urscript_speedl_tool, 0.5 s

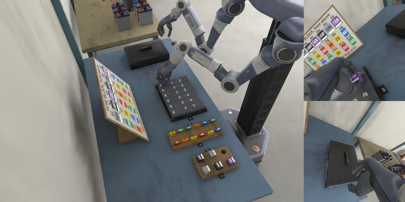R 20 826 1309, 0 100 -1, -96 0 30, 30, tips 15 25 124, 21 69 125, 4 69 125, -12 70 122, -28 72 109. L -1 912 975, -1 100 0, 96 1 28, 23, tips 15 -28 124, 23 -66 125, 7 -65 125, -10 -42 56, -22 -42 51. Base. Camera 993, -6 75 66, 100 8 0

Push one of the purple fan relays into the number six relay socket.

speedl(in_tool([0.000, 0.000, 0.000, 0.00, 0.00, 0.00]), a=5) # right
rq_move(174) # right
set_thumb([0.000, 0.000, 0.000]) # right
set_index([0.000, 0.000, 0.000]) # right
set_middle([0.000, 0.000, 0.000]) # right
set_ring([0.000, 0.000, 0.000]) # right
set_little([0.000, 0.000, 0.000]) # right
speedl(in_tool([0.000, -0.001, 0.019, 0.00, 0.00, 0.00]), a=5) # left
rq_move(235) # left
set_thumb([0.000, 0.000, 0.000]) # left
set_index([0.000, 0.000, 0.000]) # left
set_middle([0.000, 0.000, 0.000]) # left
set_ring([0.000, 0.000, 0.000]) # left
set_little([0.000, 0.000, 0.000]) # left
set_base([0.000, 0.000, 0.000])
